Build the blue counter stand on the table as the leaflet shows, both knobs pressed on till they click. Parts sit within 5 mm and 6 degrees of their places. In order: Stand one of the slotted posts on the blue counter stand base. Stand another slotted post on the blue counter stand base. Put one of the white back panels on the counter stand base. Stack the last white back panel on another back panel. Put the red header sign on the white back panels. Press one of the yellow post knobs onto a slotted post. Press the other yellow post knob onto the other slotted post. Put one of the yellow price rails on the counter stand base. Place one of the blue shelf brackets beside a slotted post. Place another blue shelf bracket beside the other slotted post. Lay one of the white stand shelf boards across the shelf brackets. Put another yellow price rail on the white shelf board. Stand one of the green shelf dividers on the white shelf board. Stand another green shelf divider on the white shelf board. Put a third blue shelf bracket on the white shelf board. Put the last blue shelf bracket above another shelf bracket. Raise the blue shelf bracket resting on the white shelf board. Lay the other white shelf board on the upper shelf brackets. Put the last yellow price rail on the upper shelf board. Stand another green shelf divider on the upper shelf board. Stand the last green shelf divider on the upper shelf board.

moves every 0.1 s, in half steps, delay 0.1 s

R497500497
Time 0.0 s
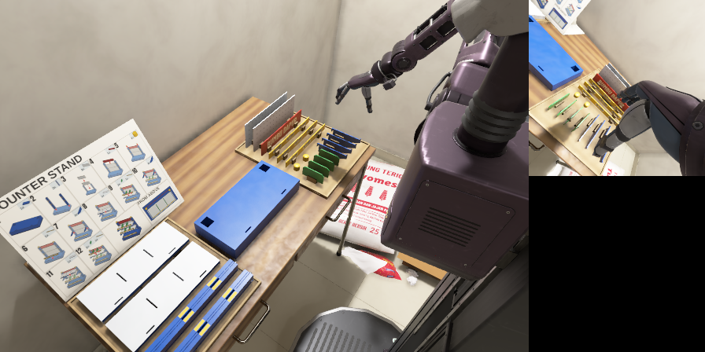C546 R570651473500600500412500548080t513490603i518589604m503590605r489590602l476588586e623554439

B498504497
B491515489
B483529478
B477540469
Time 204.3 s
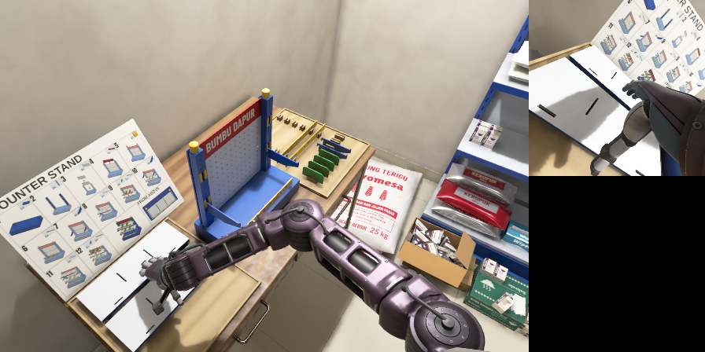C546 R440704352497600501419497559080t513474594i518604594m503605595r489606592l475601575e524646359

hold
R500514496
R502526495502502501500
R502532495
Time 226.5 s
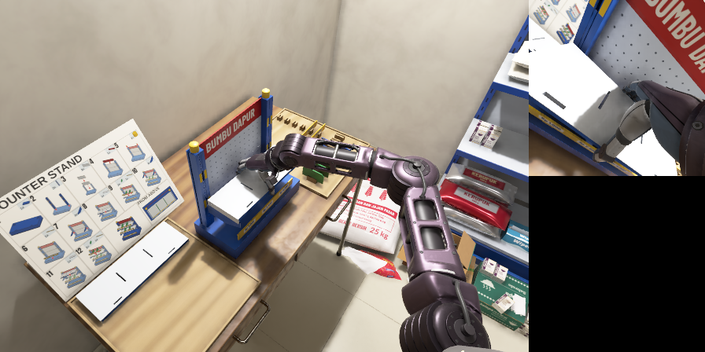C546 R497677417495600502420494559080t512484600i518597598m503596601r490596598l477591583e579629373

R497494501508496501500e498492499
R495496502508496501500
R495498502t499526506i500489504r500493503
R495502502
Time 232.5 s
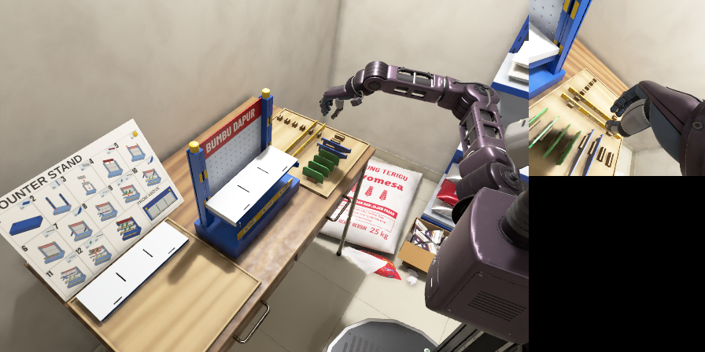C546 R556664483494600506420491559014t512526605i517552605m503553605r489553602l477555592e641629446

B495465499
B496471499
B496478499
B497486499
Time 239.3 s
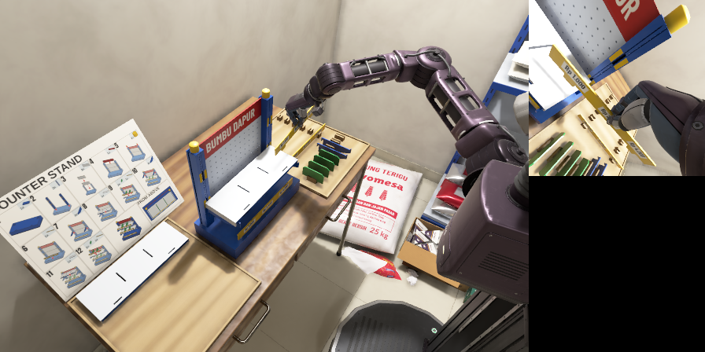C546 R527662463514598513410507543000t513532605i517544606m503544605r489541602l477541592e608613461

R453506391e428464456
R454506392501498498500e426466451
R454506394e426470445
R455508396t499512496i500496498r501499500e427472438
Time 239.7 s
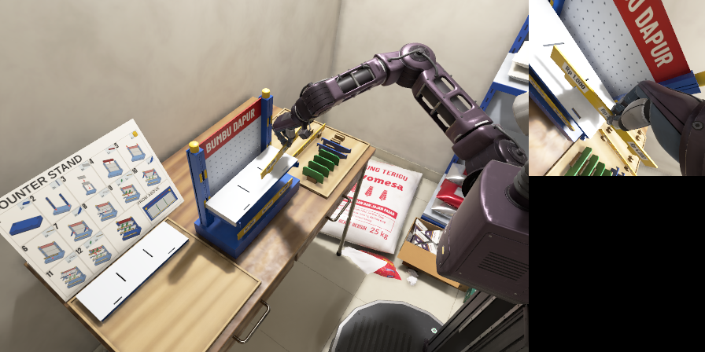C546 R518663441516598513410509543000t513532605i518544606m503544605r489541602l477541592e594607452

R456508399e430482436
R459506407500500500500e437494441
R469506429e452500452
R479506453500500500500i499496498r500497498e468494464
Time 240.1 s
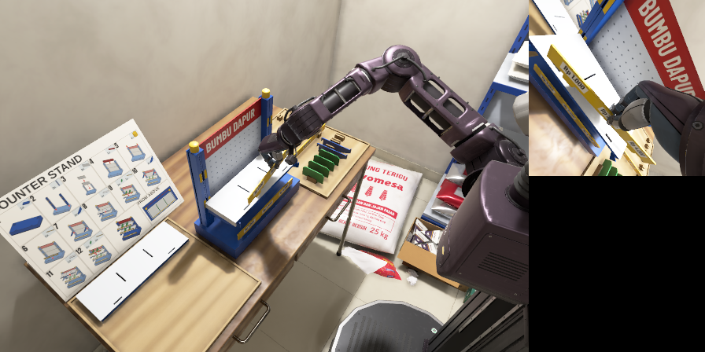C546 R510665423516598513410509543000t513532605i518544606m503544605r489542603l477541592e579603440

R491508476e484492477
R498510490e493492486
R501510498
R501506498
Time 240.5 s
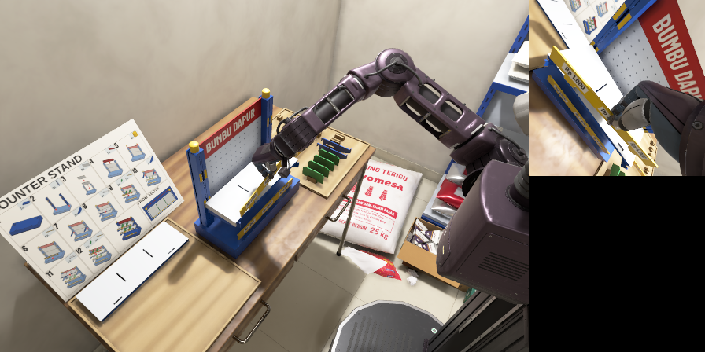C546 R506667415517598513410509543000t513532605i517544606m503544605r489541602l477541592e575602434

R501502498
hold
hold
R500496500498504499500
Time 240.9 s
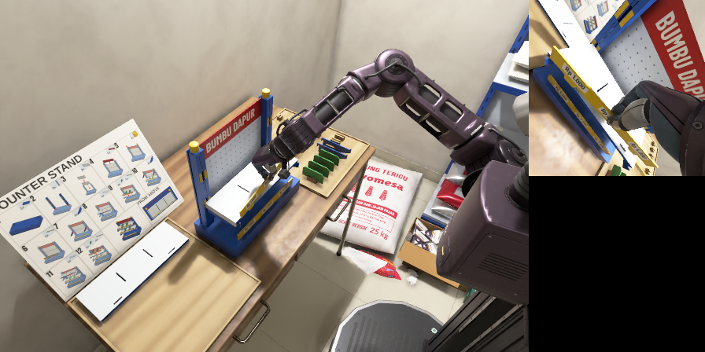C546 R506668415516598513410509543000t513532605i517544606m503544605r489541602l477541592e575602434

R497496501494506499500
R497494501493508501500
R497496501493508501500
R498496499496506500500
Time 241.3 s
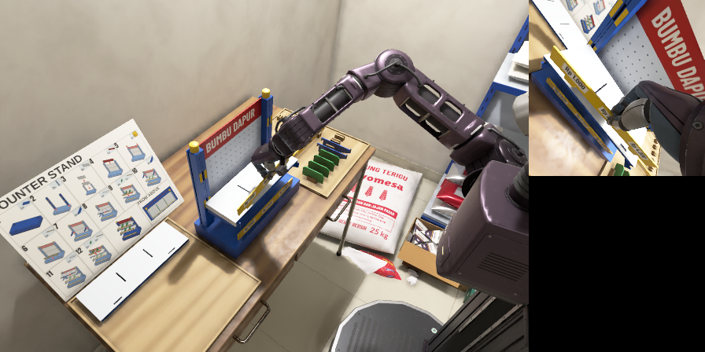C546 R505667415517598509412511546000t513532605i517544606m503544605r489541602l477541592e575603434

hold
R501498498
R501498498
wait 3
R500508496502500496500
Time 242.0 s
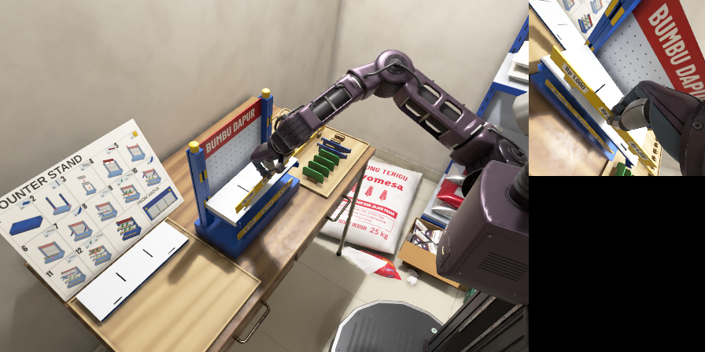C546 R505667416517598507413512548000t513532605i517544606m503544605r489541602l477541592e575603435

R499514497502500495500
R499514497t499512495i500496498r501499500
R501508498
R501504498503502499500
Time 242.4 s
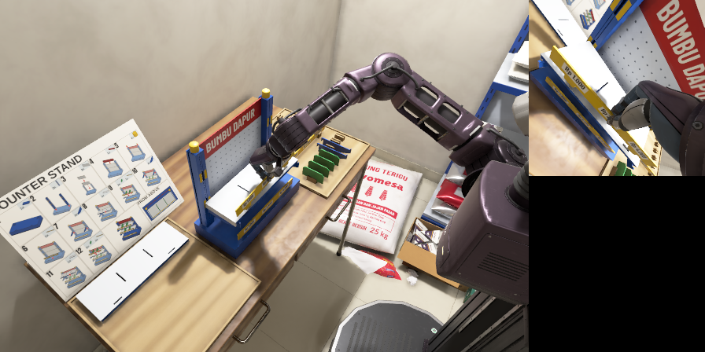C546 R504669415520598508413514548000t513532605i517544606m503544605r489541602l477541592e574604434

R500502500503504499500
R498502499500504500500
R498502499500504500500
R498502499500504500500
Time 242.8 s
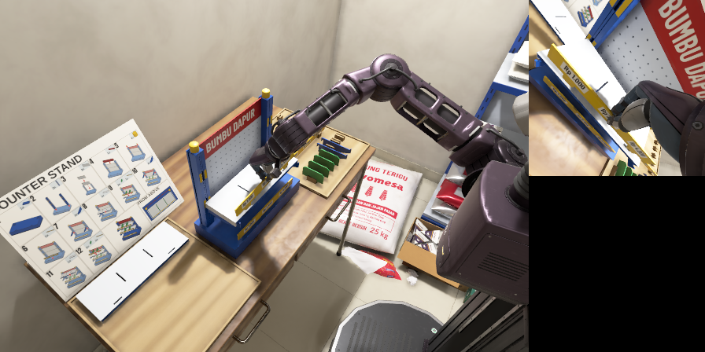C546 R504670416520598508414514550000t513532605i517544606m503544605r490542603l477541592e573605433

R498502499500504500500
hold
R501502498
R504502495501498503500
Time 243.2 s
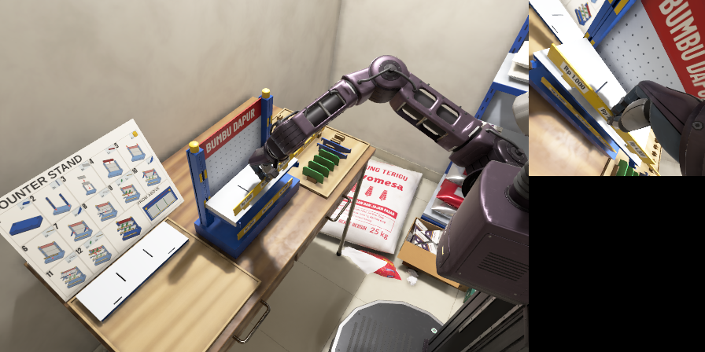C546 R504671416520598507415514552000t513532605i517544606m503544605r490542603l477541592e572606433

R505502494503496503500i500497498r500497498
R504498495501496503500
R502498496
hold
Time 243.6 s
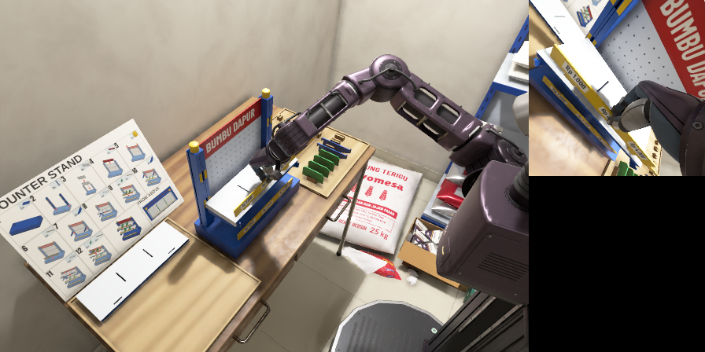C546 R504671416519598508414512550000t513532605i517544606m503544605r489541602l477541592e573605433

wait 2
R501500498499498502500
R501502498498498504500
R501504498
R501502498498500504500
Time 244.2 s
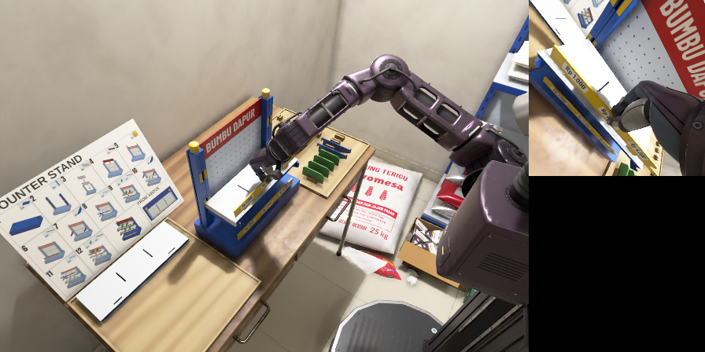C546 R504672416517598508414512549000t513532605i517544606m503544605r489541602l477541592e573606434

R500500500497498501500
R500500500497496501500
R497500501499494502500
R498500499499494502500
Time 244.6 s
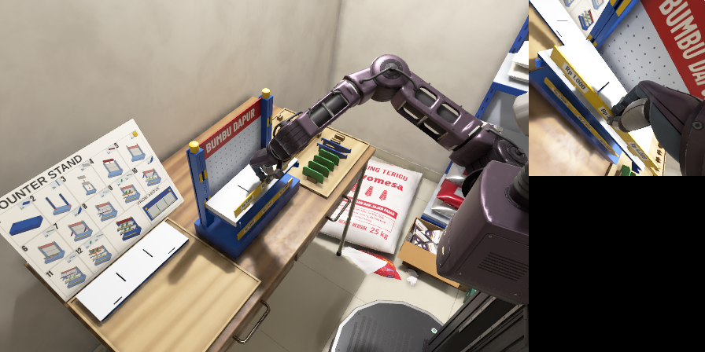C546 R504672416516598506413511548000t513532605i517544606m503544605r489541602l477541592e574606435

R498502499
R498500499499498502500i500496498r500499500
R502502496502500505500
R507504494507504510500
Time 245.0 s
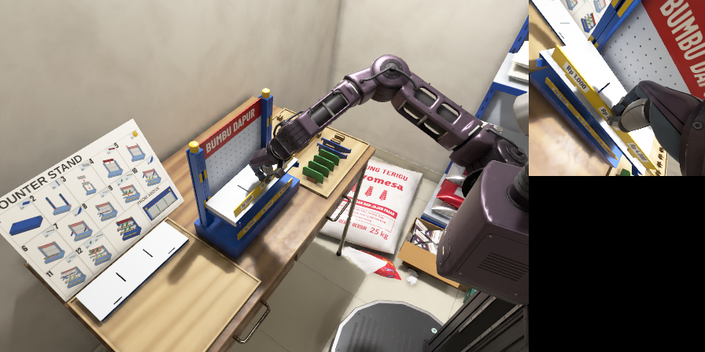C546 R503672416515599506411511545000t513532605i517544606m503544604r489541602l477541592e574607436

R510504493508504512500e503486497
R508502493508504512500
R505500494505502509500
hold
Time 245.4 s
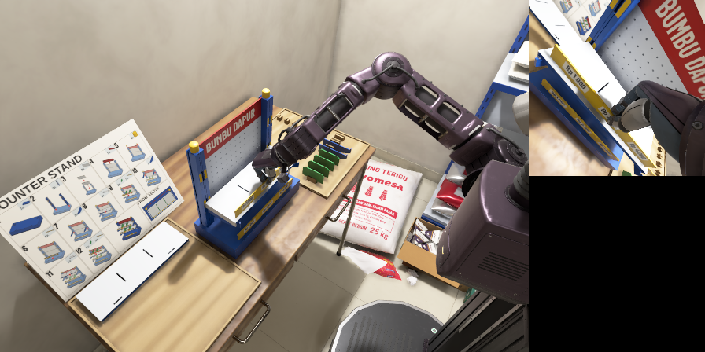C546 R505673416508599510412502548000t513532605i518544606m503544604r489541602l477541592e575605436

hold
hold
hold
R501500498
hold
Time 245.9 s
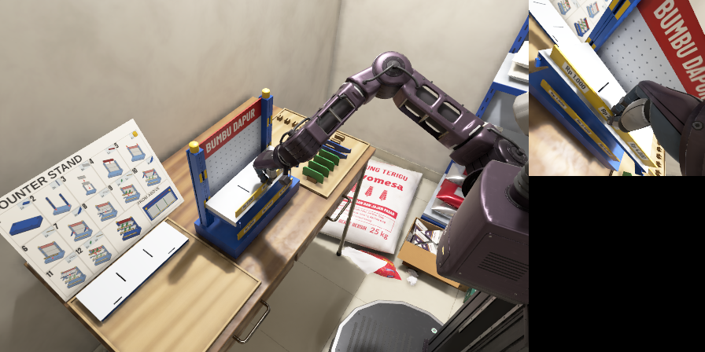C546 R505673416506599511412500548000t513532605i518544606m503544604r489541602l477541592e575605436

Rt500511496i500497498r501498499
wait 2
Rt500506499i500498500r500499500
Rt499500500i500501500r499500500
Rt500498500i500502501m500502500r500502500l500502500
Rt500496499i500504500m500505500r500505500l500505500
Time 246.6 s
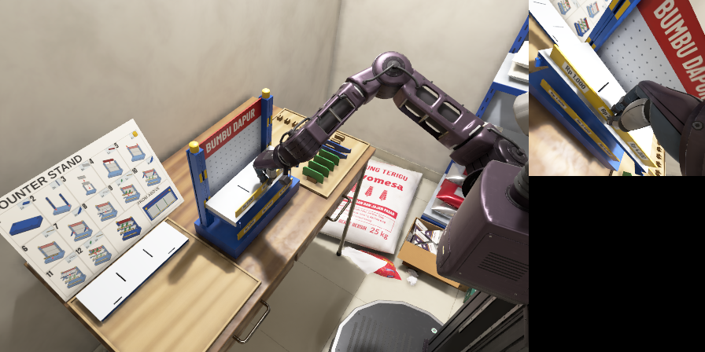C546 R505673416506599511412500548000t513532605i518545606m503544604r489541602l477541592e575605436

Rt500492499i500513500m500509500r500509500l499512501
Rt500494500i499509500m500506501r500508500l500511500
Rt500498500i500505499m500504501r500507500
Ri500499499
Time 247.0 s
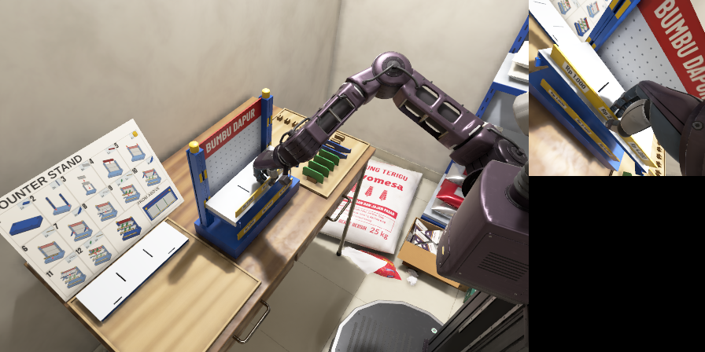C546 R505674416506599511412500548015t513525604i518554606m503551605r489549602l476551592e575605436

Ri500498499
Rl500501500
R502496496
R502490496
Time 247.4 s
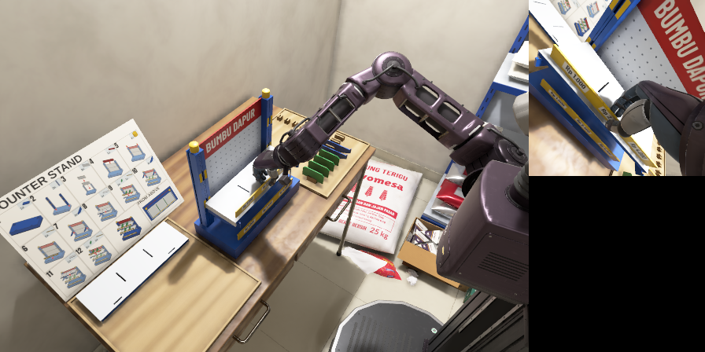C546 R505674416506599511412500548014t513526604i518553605m503552605r489553602l477554592e575605436

R501482498
R501472498
R501466498
R502468496
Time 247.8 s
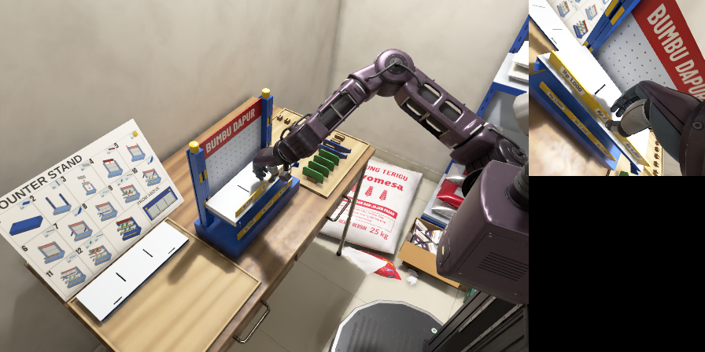C546 R505669416506599511412500548014t513526604i517553605m503552605r489553602l477555592e576603436

R502474496
R502482496
hold
hold
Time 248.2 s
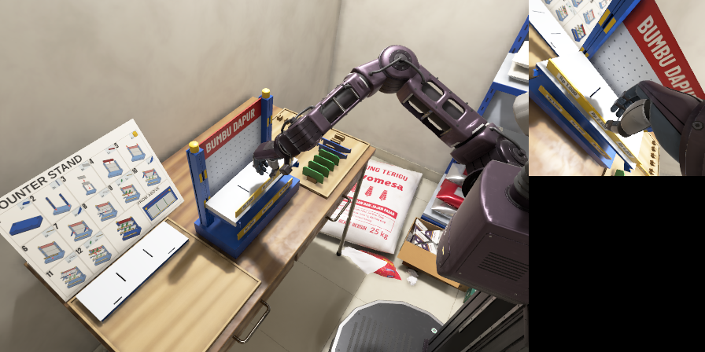C546 R505665416506599511412500548014t513526604i517553605m503552605r489553602l477555592e577601436

hold
R509492515502492501500
R520482533504484502500
R533472559505476502500e561488549
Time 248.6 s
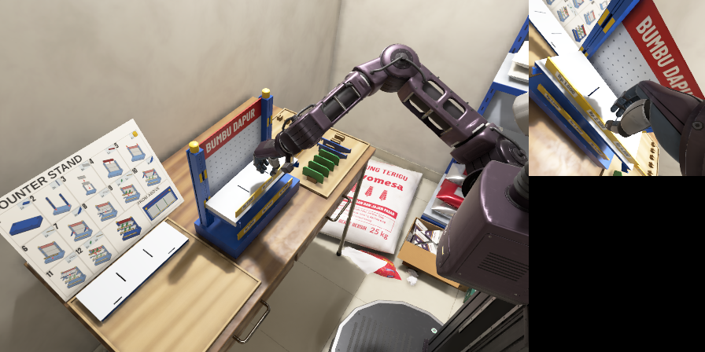C546 R506664418506599512411500545014t513526604i517553605m503552605r489553602l477555592e578601437

R543468574507470503500e579488558
R549470586509466504500
R550474588509464504500
R553484587510464502500
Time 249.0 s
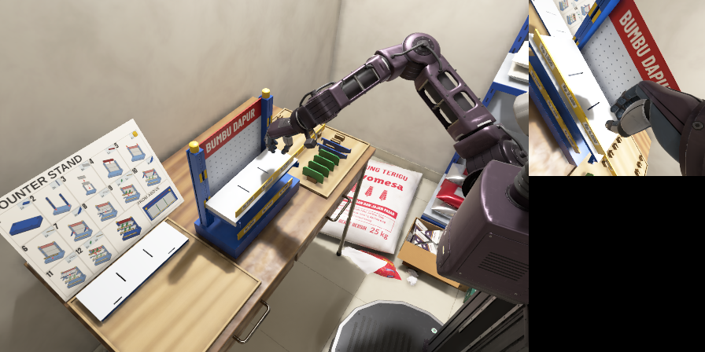C546 R514658434500598517403495525014t513526604i517553605m503552605r489553602l477555592e593599448

R554498584508464501500
R553512577509462504500
R553522568509462504500e586554539
R551532558509464504500
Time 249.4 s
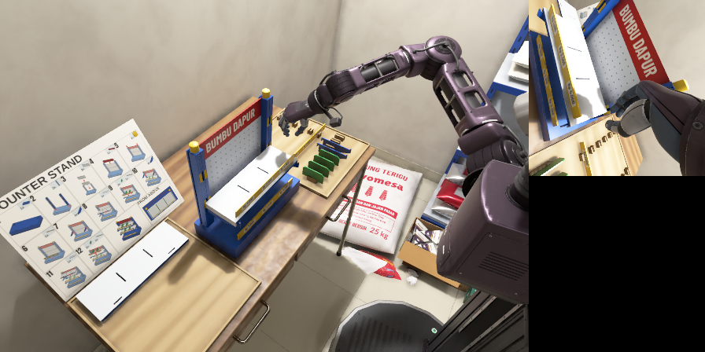C546 R524659451492597522400492498014t513526604i517553605m503552605r489553602l477555592e613606459

R549538551509464504500
R547542546511462505500
R545542540511462505500
R545542536512464503500
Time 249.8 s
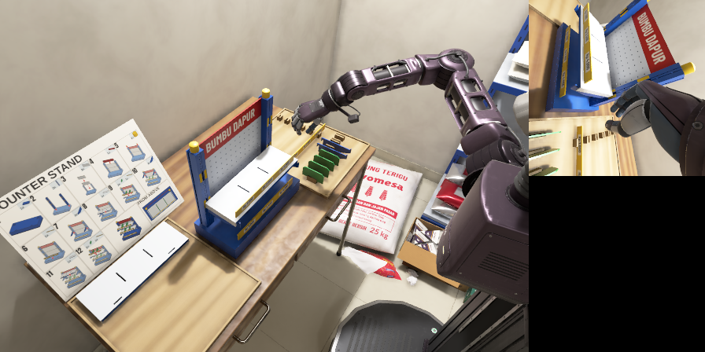C546 R534667462483595525404490472014t513526604i517553605m503552605r489553602l477555592e627616464

R544542533510464502500
R542542532509462504500
R541542530511462505500
R540542529511462505500
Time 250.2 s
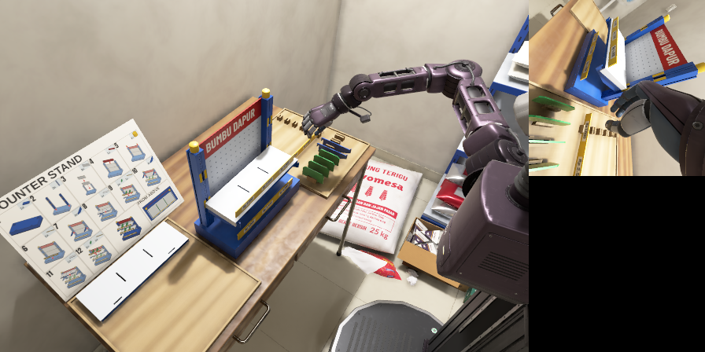C546 R543675469473593525415489448014t513526604i517553605m503552605r489553602l477555592e637624465

R539542526511462505500
R537542525509462504500
R537542525509464504500
R538542524509464504500
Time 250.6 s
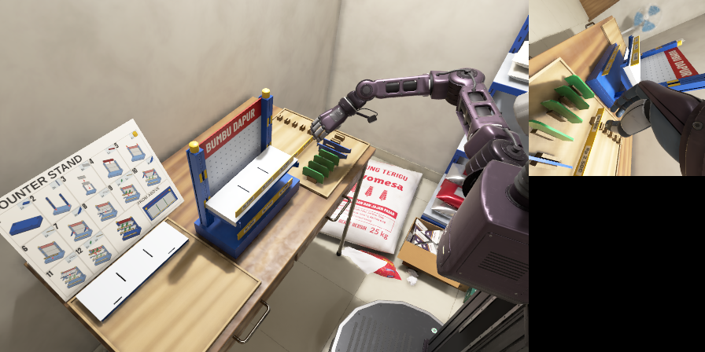C546 R550684475464590523432491428014t513526604i517553605m503552605r489553602l477555592e642630465

R534540522509466504500
R526536516509472504500
R517532510507480503500
R509526504
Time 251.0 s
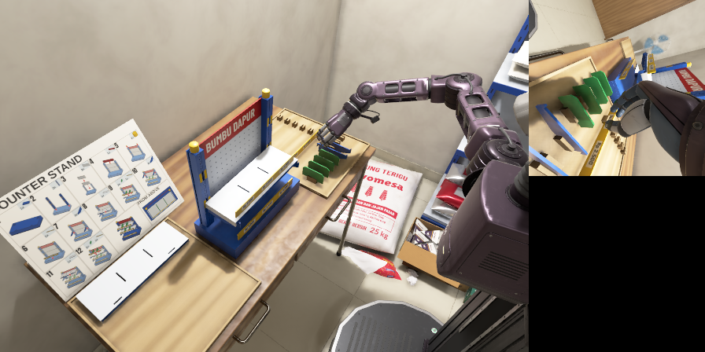C546 R556692479456588520449494414014t513526604i517553605m503552605r489553602l477555592e642633465

R504518502
R501510498
R499506497
R499504497
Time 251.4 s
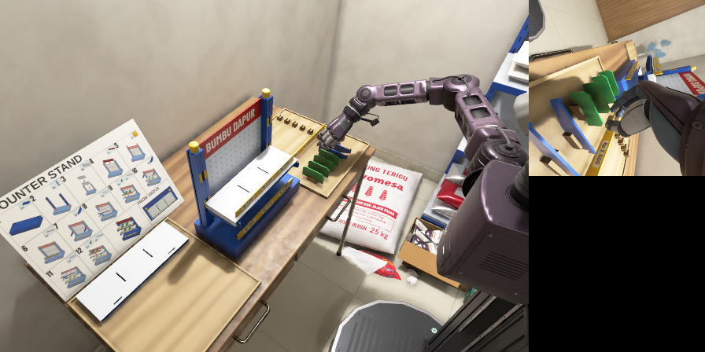C546 R557696480456587519451494413014t513526604i517553605m503552605r489553602l477555592e641635465

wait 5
R499498497
hold
hold
R501512498t500503500i500499500m500499500l500499500
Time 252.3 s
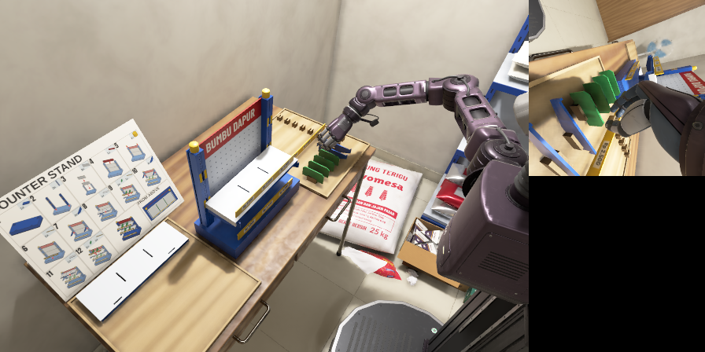C546 R557696480456587519451495413014t513526604i517553605m503552605r489553602l477555592e641635465

R501528498t500507498i500496499m500498499e488500503
R501534498t500502500i500499500m500499500e483502503
R501532498t500498500e486508502
R501528498m500501500e491514500
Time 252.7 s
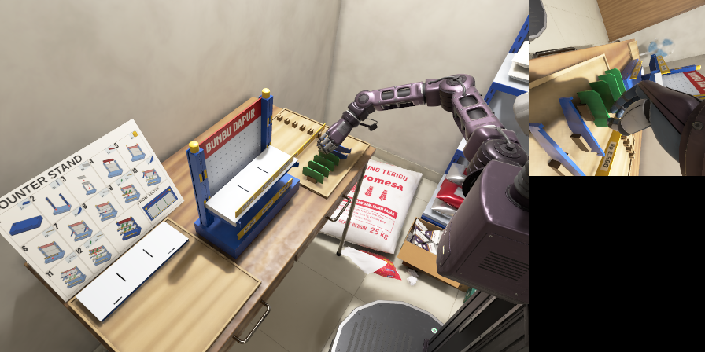C546 R557701480456587519451494413008t513530604i517551605m503551605r489553602l477554592e639635466

R501522498e496514498
R501516498e496512500
R501510498e498510499
R499504497
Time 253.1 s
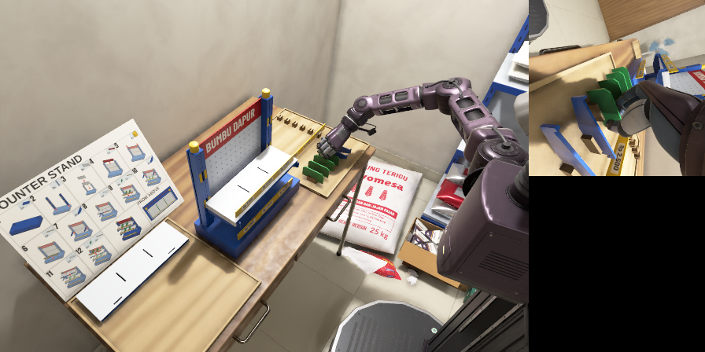C546 R557706480456588519451494413012t513527604i517552605m503552605r489553602l477554592e638637466

hold
hold
hold
Rt500504500i500496500m500496500r500495500l500495500
hold
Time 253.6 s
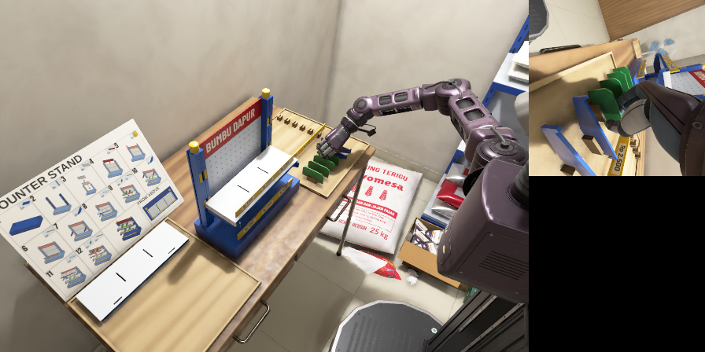C546 R557706480456587519451495413012t513527604i517552605m503552605r489553602l477554592e638638465

Ri500495500m500496500r500495500l500495500
Rt500503500i500495500m500496500r501495500l500495500
Rt500503500i500495500m500496500r500495500l500495500
Rt500503500i500495500m500495500r500495500
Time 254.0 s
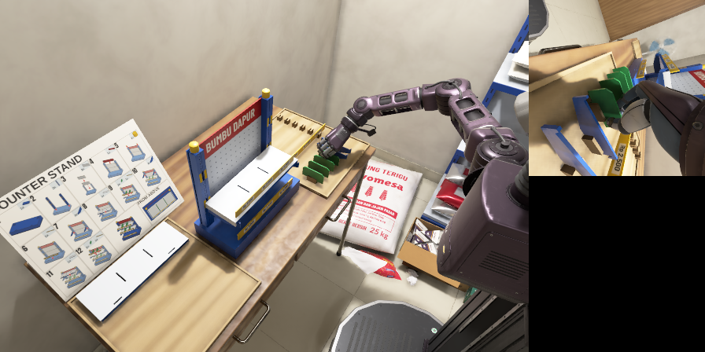C546 R557706480456587519451495413003t513531604i517547605m503547605r489547602l477548592e638638465

Rt499500500i500498499m500501500r500495500l500496500
Rt500505498i500497498m500500499
Ri500497498
Rt501509498i500497499m500498500r500497500l501497500
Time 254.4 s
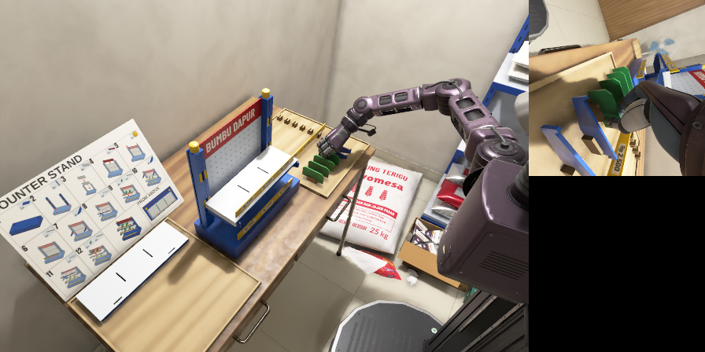C546 R557706480456587519451495413001t513531604i518543606m503545605r489541603l476542592e638638465

Rt501508498m500498500r500498499
hold
Rr501498499
R500498500t501510497i500496499m500499500
R500492500t501512496i499495498
